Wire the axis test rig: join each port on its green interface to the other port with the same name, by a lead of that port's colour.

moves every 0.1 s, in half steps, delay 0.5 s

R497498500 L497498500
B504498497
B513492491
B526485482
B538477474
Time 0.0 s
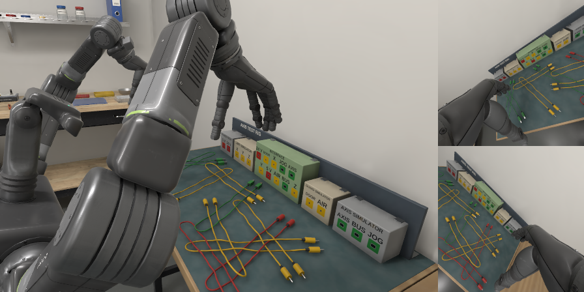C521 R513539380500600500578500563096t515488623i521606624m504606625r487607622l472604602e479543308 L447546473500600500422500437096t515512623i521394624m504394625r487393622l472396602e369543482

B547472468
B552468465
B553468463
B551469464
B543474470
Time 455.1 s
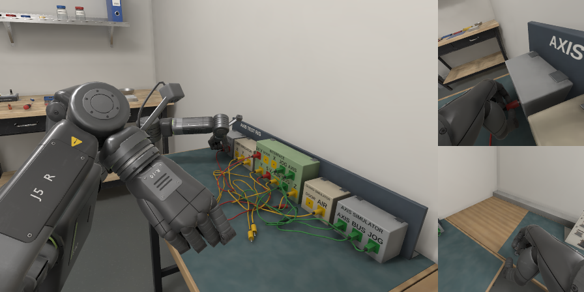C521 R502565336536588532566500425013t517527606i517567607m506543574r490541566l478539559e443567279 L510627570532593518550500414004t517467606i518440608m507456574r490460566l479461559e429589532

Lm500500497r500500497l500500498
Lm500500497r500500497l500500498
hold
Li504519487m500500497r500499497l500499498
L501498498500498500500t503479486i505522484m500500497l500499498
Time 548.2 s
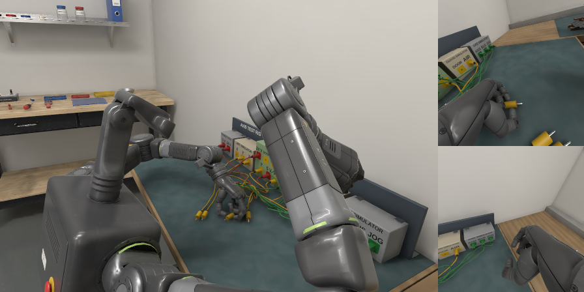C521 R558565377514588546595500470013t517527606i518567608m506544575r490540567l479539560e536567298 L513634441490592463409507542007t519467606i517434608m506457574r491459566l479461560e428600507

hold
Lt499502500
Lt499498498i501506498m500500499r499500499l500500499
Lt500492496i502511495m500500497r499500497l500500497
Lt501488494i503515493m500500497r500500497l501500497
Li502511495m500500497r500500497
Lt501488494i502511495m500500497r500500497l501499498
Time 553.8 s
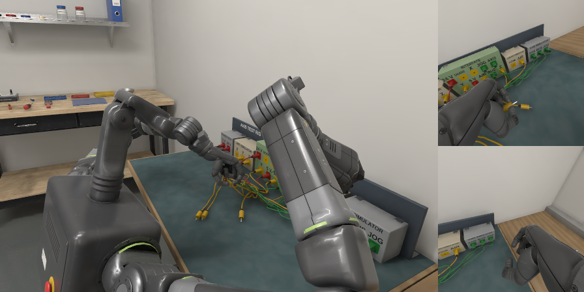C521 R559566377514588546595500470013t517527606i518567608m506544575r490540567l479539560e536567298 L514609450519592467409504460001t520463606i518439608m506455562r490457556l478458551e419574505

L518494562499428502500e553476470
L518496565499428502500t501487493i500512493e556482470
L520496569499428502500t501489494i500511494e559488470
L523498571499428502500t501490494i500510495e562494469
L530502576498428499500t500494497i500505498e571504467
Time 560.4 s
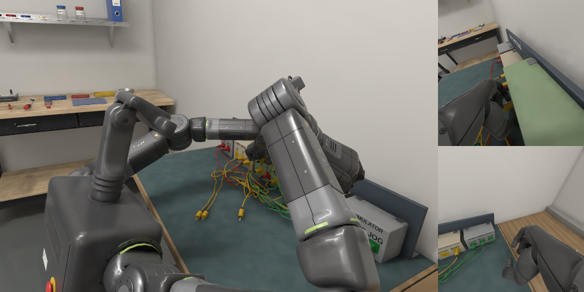C521 R559565377514588546595500470013t517527606i518567608m506544575r490540567l479539560e536567298 L548613505531593519552500414009t518468607i517433608m506455563r490457556l478458551e466573476

Lt500495500i501505500m500500501
Li501505500r500500503
Li501506500
Li500506500
Lt500503500i500501499
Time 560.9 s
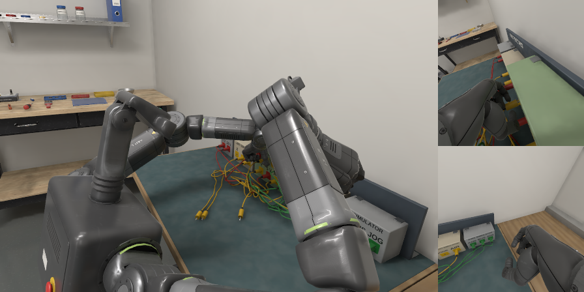C521 R559566377514588546595500470013t517527606i518567608m506544575r490540567l479539560e536567298 L545613504531593518550500413011t517471606i517434608m506457573r490459562l478461557e464571478

Lt501495496i502507495m500500499r500500498l500500499
Lt502486492i503514490m500500497r500500497l500500497
Lt503481489i504519487l501500497
Lt502483491i502518489m500500497r500500497l501499497
Lt502482491i502519489m500500497r500500497l501499497
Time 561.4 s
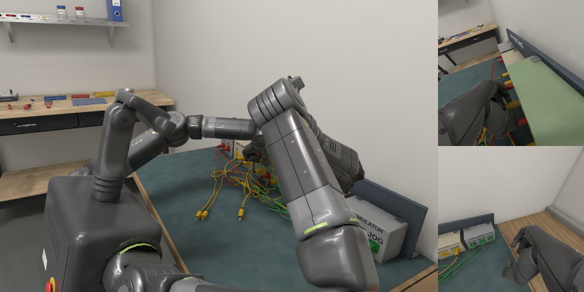C521 R558565377514588546595500470013t517527606i518567608m506544575r490540567l479539560e536567298 L545613504531593518550500413004t517467606i518440609m506457574r490460566l479461559e464571478

Lm500500497
Lt502482490i504519488m500500497r500500497l500500498
Lm500500497l500500498
Lm500500497r500499497l500500498
hold
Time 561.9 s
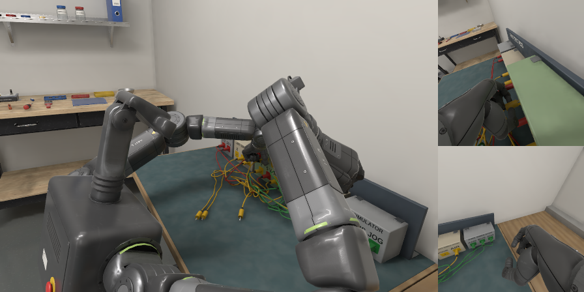C521 R559565377514588546595500470013t517527606i518567608m506544575r490540567l479539560e536567298 L545613504531593518550500413001t518465604i519442607m506457571r490460563l479461556e464571478

Lm500499497r500499498l500499499
hold
hold
L500498500500498500500t503479487i505522484m500499499r500499499l500499499
L503496502500496500500
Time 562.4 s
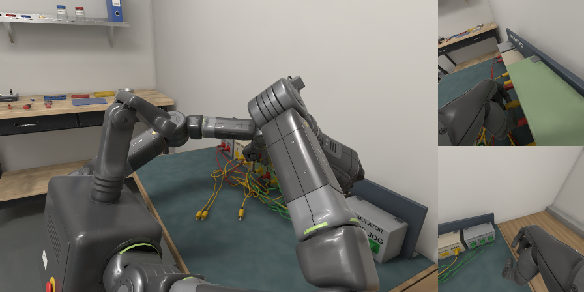C521 R559565377514588546595500470013t517527606i518567608m506544575r490540567l479539560e536567298 L545613504531593518550500413001t518465605i518442608m506456565r490460558l479460552e464571478

L508496503501496498500r500499499
L509496505r499498499
L512498504
L514498505
L516498505
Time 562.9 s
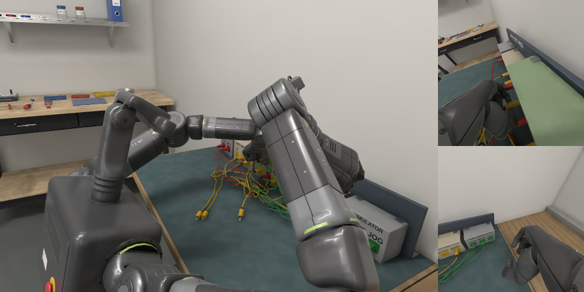C521 R558565377514588546595500470013t517527606i518567608m506544575r490540567l479539560e536567298 L545613504531593518551500414001t518465605i518442607m506455563r490459557l478459551e464571478

L515498504
hold
L512498501
hold
hold
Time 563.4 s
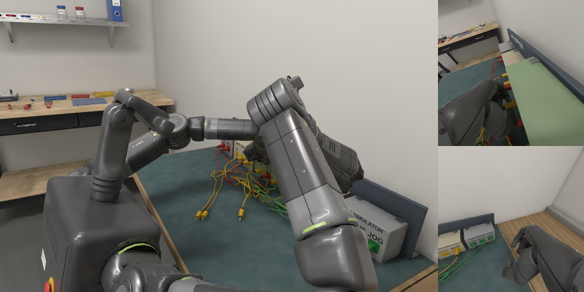C521 R558565377514588546595500470013t517527606i518567608m506544575r490540567l479539560e536567298 L547613505531593519552500415001t516464605i518442608m506455562r489457556l478458551e466572476

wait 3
L503496502
L496496502t504484491i504519488
L494496501t501494497i501507497
Lt499500500i500500501
Lt500501500i500499500
L496496499t500502500i500499499
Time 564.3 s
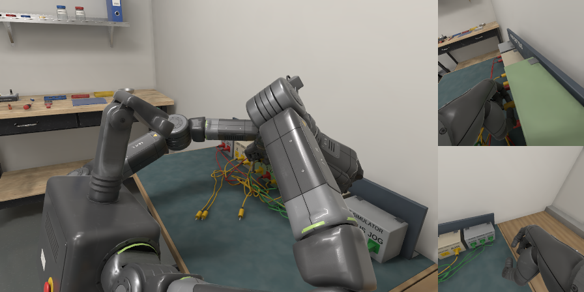C521 R558565377514588546595500470013t517527606i518567608m506544575r490540567l479539560e536567299 L547613505531593519552500415001t515463604i518441608m506455562r489457556l478458551e467573475

Lt500503501i500499499
L494496501t500505501i500498499
L490484497t500503499i500498499
L480472493t500501499i499498500m500500501r500501501l500500501
L465462483t501503500i499496500m500501505r500502504l500501504
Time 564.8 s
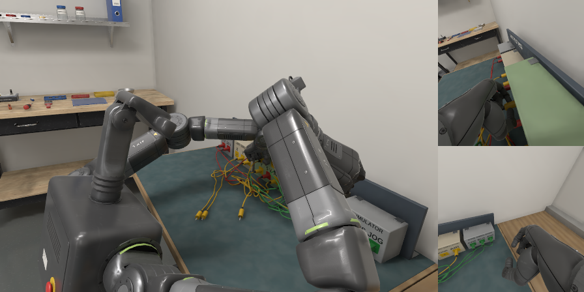C521 R559566377514588546595500470013t517527606i518567608m506544575r490540567l479539560e536567298 L547613505532593519552500414003t515465605i518439609m506455562r489457556l478458551e466572476

L451462478t502503501m500502507r500501503l500501503
L448468475i500498500m500502508r500502506l501502505
L454476477t501501501m500500506r500500504l501500503
L471486485m500500504r500500504l500499503e484482505
Lr500500502l500500502
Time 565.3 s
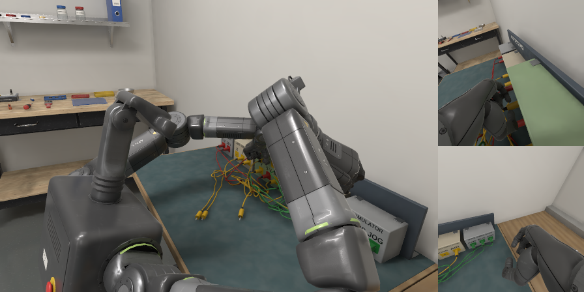C521 R559565377514588546595500470013t517527606i518567608m506544575r490540567l479539560e536567298 L546611505531593519552500414009t515469605i518436608m506455563r489457556l478458551e464570477

Lm500500501r500500502
Lm500500501
Lr500500501l501500501
Lr500501501l501500501
hold
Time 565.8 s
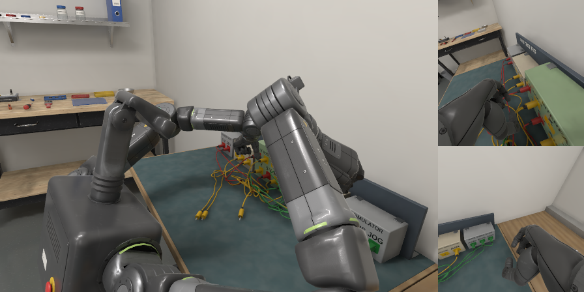C521 R558565377514588546595500470013t517527606i518567608m506544575r490540567l479539560e536567298 L536604499532593519552500414013t517473606i517433608m506456573r490459563l478460557e456564482

Ll500501501
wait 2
L502504527t501499500i500501500
L508512555500502500500t501496499i501504499m500500498r500500499l501500498
L514524577t500499500i500501500m500499500r501500500l501500500
L516532578497502500500m500500501r500500501
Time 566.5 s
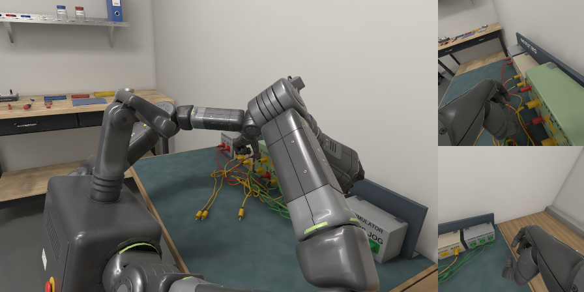C521 R559565377514588546595500470013t517527606i518567608m506544575r490540567l479539560e536567298 L535604499531593519552500414013t517473606i517433608m506457574r490460566l478461560e456564481

L514536557498502499500r500500501
L510534533
L504520511
Lt500498501i500503500
L501508498t500497501i500505500
Lt500497501
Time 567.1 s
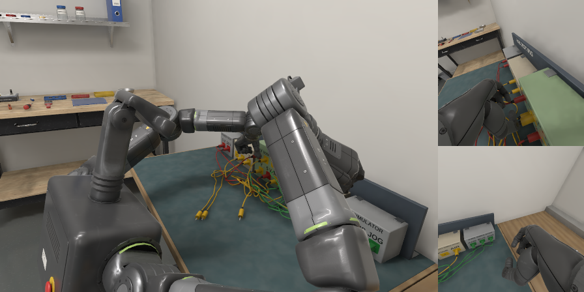C521 R559565377514588546595500470013t517527606i518567608m506544575r490540567l479539560e536567298 L538608512531593518551500414011t517471606i518435608m506456574r490460566l479461559e457569483

L498500496502500501500i501505500
Lt500504500i501505500
L497498498t500500499i501504498m500500499r500500499
Lt501491495i502511493m500500497r500500497l500500498
Lt501483490i503516488
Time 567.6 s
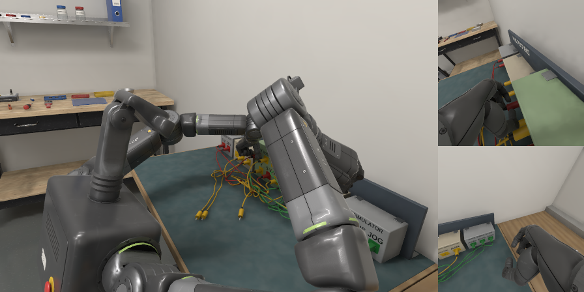C521 R558566377514588546595500470013t517527606i518567608m506544575r490540567l479539560e536567298 L540613516532593517550499414006t518467606i518437608m506457575r490460566l479461560e458572484

Lt502482490i504517489m500500497r500500497l501500497
Lt502481490i504519489m500500497r500500497
Lt502482490m500500497r500500497l501499497
Lm500500497r500500497
Lt502482489m500500497r500500497l500500498
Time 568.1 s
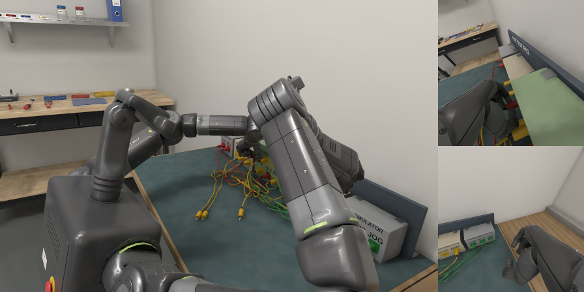C521 R559565377514588546595500470013t517527606i518567608m506544575r490540567l479539560e536567298 L540613516531593518550499414003t518467606i518440608m506457574r490460566l479461560e458572484

Lm500500497r500499497l500500498
L500498500t502479486i505521485m500500497l500500498
L503498500500496500500t502478485m500500497r500499498l500499498
L506498502i505522484m500499498
L510498503m500499498r499499499l500499499
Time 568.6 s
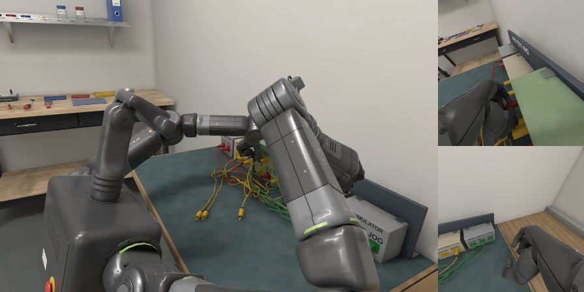C521 R559565377514588546595500470013t517527606i518567608m506544575r490540567l479539560e536567298 L540613516531593518550499413000t518464605i518441607m507457568r490460560l479460555e459572484

L512498504
L515500504
L515500504m500499500r500498499l500499499
hold
hold
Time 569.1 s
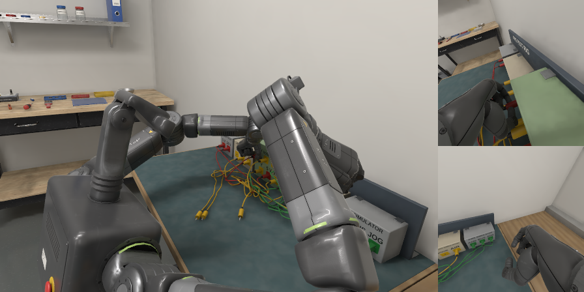C521 R558565377514588546595500470013t517527606i518567608m506544575r490540567l479539560e536567298 L540613516531593518552499414000t518464605i518441607m507456564r490459557l479460552e460572483

hold
hold
hold
hold
hold
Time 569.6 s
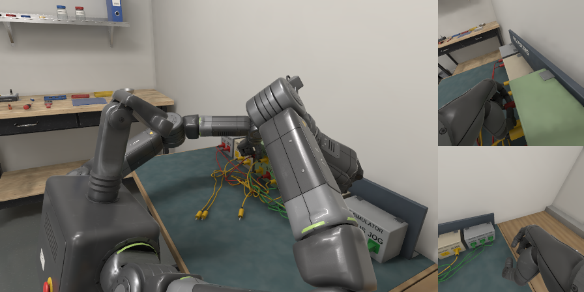C521 R558565377514588546595500470013t517527606i518567608m506544575r490540567l479539560e536567298 L541613516531593518552500415000t515463605i518441607m507455563r490457556l478458551e461573482

L503500502
L496500502t505484491i504518489
L494500501t501494497i501507497
Lt499500500i500500501
Lt499501500i500499500
L497500500t500502500i500499500
L496500499500500500500t500502501i500498500
L494498498t500504500i500497499
L489486494t499504500
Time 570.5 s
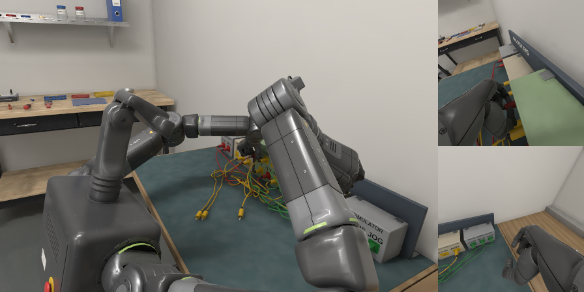C521 R559566377514588546595500470013t517527606i518567608m506544575r490540567l479539560e536567298 L541613516531593518552500415001t516464605i518441608m507455563r490457556l478458551e460573483

L482472491e489480501
L466462482t499508502i499497500m500501505r500502504l501502504e472468506
L453460476t501505501m500502507r500501503l500501503
L447470477t502503501m500502507r500502507l501502506
L455474480t502500500m500500506r500501504l500501503
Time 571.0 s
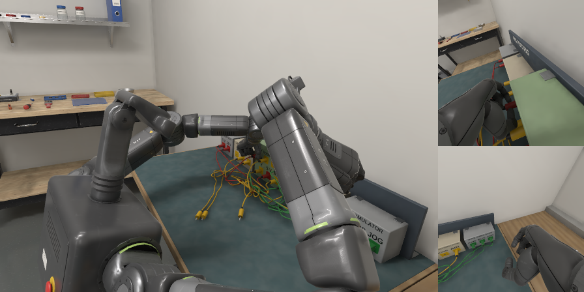C521 R559565377514588546595500470013t517527606i518567608m506544575r490540567l479539560e536567298 L541613516531593518552500415006t516466605i518436607m507455563r490457556l478458551e460572483

L470486487t502500500m500500504r500500504l500500503
Lr500500502l500500502
Lm500500502r500500502l501501502
Lr500500502l501500501
L497498500r500500502l501500501
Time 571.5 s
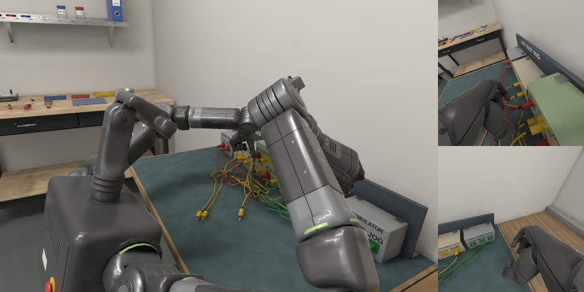C521 R558565377514588546595500470013t517527606i518567608m506544575r490540567l479539560e536567298 L532605512531593519552500414014t516473606i517433607m507457570r490459561l478460556e452566486

Lr500501501l500500501
hold
hold
L478492486
L459490468500506500500
L443492446500530500500e431482530
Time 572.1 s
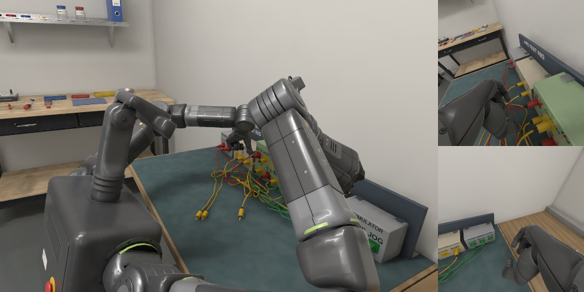C521 R559565377514588546595500470013t517527606i518567608m506544575r490540567l479539560e536567298 L529604510531593518552500415014t517473606i517433607m507457574r490459566l479461559e449565487

L440502436500556500500e414488540
L447508434500572500500e403498544
L456510439500576500500e410512542
L466512443498578499500e415522538
L469512448497578500500
L471512452500576500500
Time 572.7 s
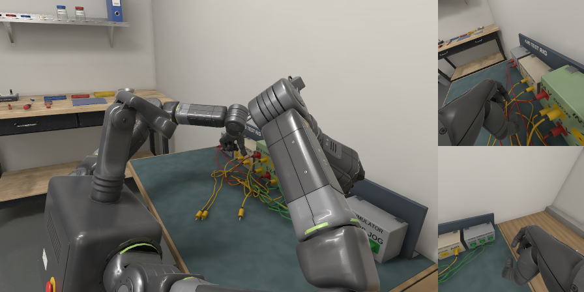C521 R559566377514588546595500470013t517527606i518567608m506544575r490540567l479539560e536567298 L522603503533593515541500409014t517473606i517433607m507457574r490460566l478461559e443563490

L471512452500576500500
L474512452498576499500
L477510454497576500500e441536518
L477512454498578499500
L475514453500578500500
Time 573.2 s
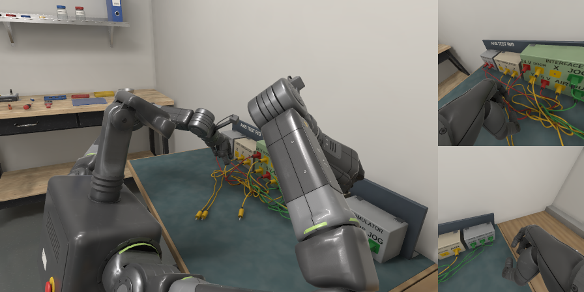C521 R559565377514588546595500470013t517527606i518567608m506544575r490540567l479539560e536567298 L514606489536593494485500401014t517473606i517433607m507457574r490460566l478461559e421565500

L475518453500576500500
L477520452500576500500
L478524450498576499500
L475530448498578499500
L474538445500576500500e514532508
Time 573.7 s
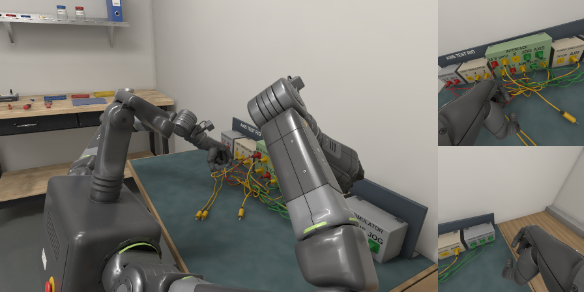C521 R558565377514588546595500470013t517527606i518567608m506544575r490540567l479539560e536567298 L507609476524593472424500435014t517473606i517433607m507457574r490460566l478461559e406575506

L474544445500570500500e524526506
L478542453500554500500
L482534464500534500500
L487518480500516500500
L495506491
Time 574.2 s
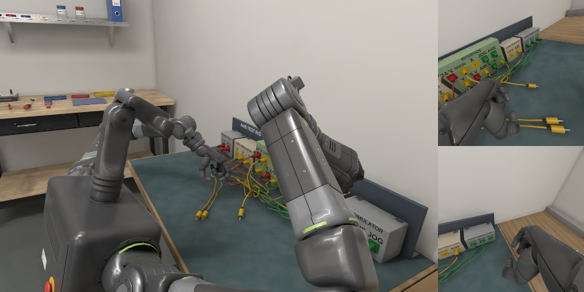C521 R558565377514588546595500470013t517527606i518567608m506544575r490540567l479539560e536567298 L501616463503593463400500493014t517473606i517433607m507457574r490460566l478461559e402585509

hold
hold
hold
hold
hold
